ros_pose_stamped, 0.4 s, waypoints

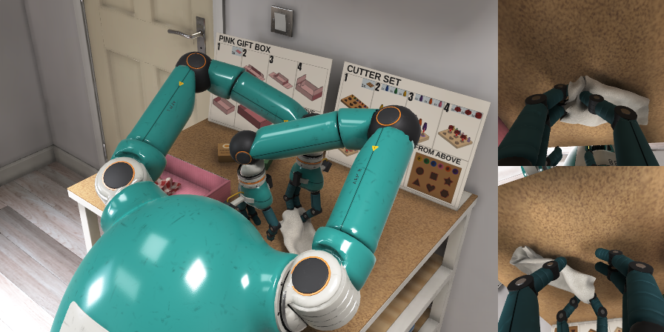R 329 64 89, 18 -4 -98, 21 98 0, 42, tips 0 -30 145, 12 29 146, -12 29 147. L 450 33 67, -8 2 -100, -18 -98 0, 0, tips 0 6 142, 12 -9 145, -12 -9 145. Base. Camera -496 -550 897, 67 53 -53, 62 -78 0
right_pose: {position: {x: 0.3286, y: 0.0638, z: 0.0886}, orientation: {x: 0.106, y: 0.990, z: -0.011, w: 0.094}}
right_gripper: {position: 0.0420}
right_thumb: {thumb_x: 0.0000, thumb_y: -0.0303, thumb_z: 0.1454}
right_index: {index_x: 0.0115, index_y: 0.0288, index_z: 0.1465}
right_middle: {middle_x: -0.0115, middle_y: 0.0288, middle_z: 0.1468}
left_pose: {position: {x: 0.4502, y: 0.0334, z: 0.0667}, orientation: {x: -0.995, y: 0.088, z: 0.042, w: 0.005}}
left_gripper: {position: 0.0000}
left_thumb: {thumb_x: 0.0000, thumb_y: 0.0065, thumb_z: 0.1425}
left_index: {index_x: 0.0115, index_y: -0.0093, index_z: 0.1451}
left_middle: {middle_x: -0.0115, middle_y: -0.0087, middle_z: 0.1452}
base: {forward: 0.0000, left: 0.0000, turn_left: 0.000}

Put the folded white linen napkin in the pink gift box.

right_pose: {position: {x: 0.3303, y: 0.0577, z: 0.0993}, orientation: {x: 0.101, y: 0.985, z: -0.014, w: 0.140}}
right_gripper: {position: 0.0527}
right_thumb: {thumb_x: 0.0000, thumb_y: -0.0354, thumb_z: 0.1454}
right_index: {index_x: 0.0115, index_y: 0.0339, index_z: 0.1465}
right_middle: {middle_x: -0.0115, middle_y: 0.0339, middle_z: 0.1468}
left_pose: {position: {x: 0.4519, y: 0.0280, z: 0.0857}, orientation: {x: -0.995, y: 0.088, z: 0.042, w: 0.005}}
left_thumb: {thumb_x: 0.0000, thumb_y: -0.0033, thumb_z: 0.1377}
left_index: {index_x: 0.0115, index_y: -0.0001, index_z: 0.1409}
left_middle: {middle_x: -0.0115, middle_y: 0.0010, middle_z: 0.1412}
